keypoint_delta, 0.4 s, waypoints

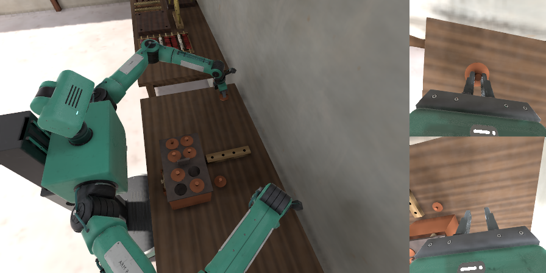R 192 789 184, 0 100 0, 23 0 -97, 32. L 121 951 970, 24 97 6, 23 0 -97, 15. Base. Camera 1788, 0 83 56, 100 0 0

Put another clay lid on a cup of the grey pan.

R500500500500499500500499500 L460450364498501508502501490 B500500500
